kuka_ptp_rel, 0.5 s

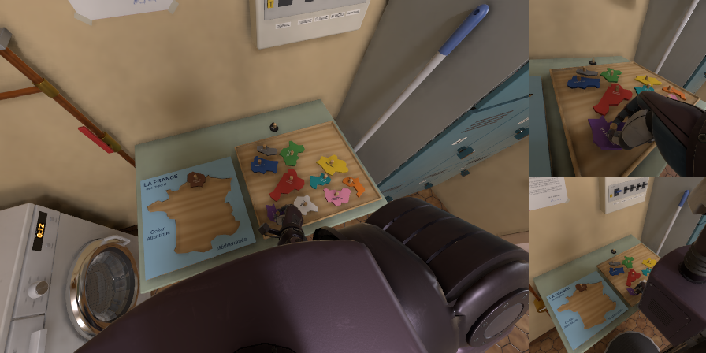R joints -39 15 -27 132 -45 -65 105, 261 -125 933, 42 28 -87, 56 -83 0, 1, tips 13 30 104, 13 50 105, 5 37 57, -8 34 51, -17 34 46. Torso joints 844. Camera 108 -23 1545, 43 -15 -89, -34 -94 0

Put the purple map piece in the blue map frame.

PTP_REL {A1 -0.32, A2 -0.04, A3 0.00, A4 1.71, A5 0.31, A6 -0.98, A7 -1.18}
GRIP(0.0)
SET_middle({middle_x 0.1, middle_y 1.2, middle_z -3.6})
SET_ring({ring_x 0.1, ring_y 1.0, ring_z -2.8})
SET_little({little_x -0.8, little_y 0.7, little_z -3.2})
